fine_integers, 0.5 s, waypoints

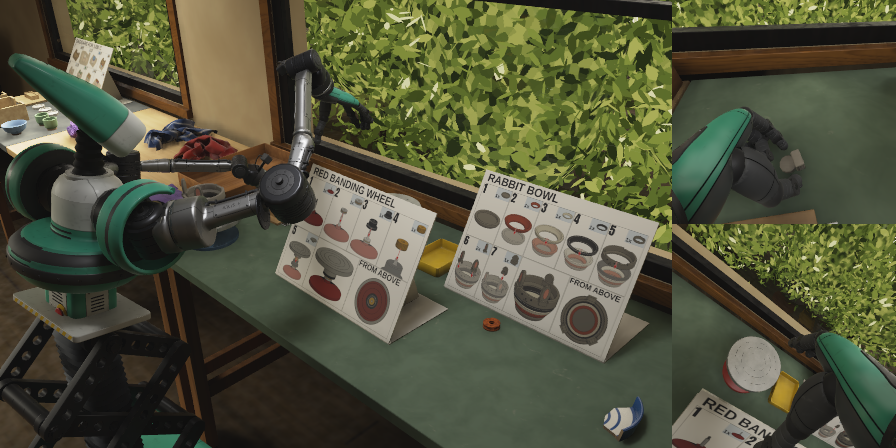R 580 -290 1153, 1 0 -100, 99 -12 1, 96, tips 15 -22 117, 21 117 119, 4 116 119, -13 117 115, -29 114 95. L 717 16 814, 3 -59 -81, -100 -4 -1, 21, tips 16 -22 124, 15 -72 125, 6 -43 74, -9 -40 66, -21 -39 60. Base. Camera -593 -1348 1713, 65 61 -45, 66 -75 -6
58027,-28962,115288,23429,20838,94,9600,1516,-2221,11724,2079,11663,11927,387,11648,11902,-1261,11689,11549,-2852,11388,9529,71725,1569,81382,19062,-18258,6283,2113,1597,-2172,12384,1545,-7250,12536,606,-4320,7372,-948,-4007,6583,-2133,-3906,5972,0,0,0

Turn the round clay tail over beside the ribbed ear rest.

58145,-29039,115255,23339,20981,67,9600,1466,-2252,11658,2131,11918,11644,389,11650,11897,-1253,11649,11609,-2852,11409,9547,71828,1516,81005,19085,-18257,6227,1402,1541,-2680,12448,1543,-6739,12533,577,-4360,7369,-949,-4010,6597,-2083,-3941,5880,-30,5,3
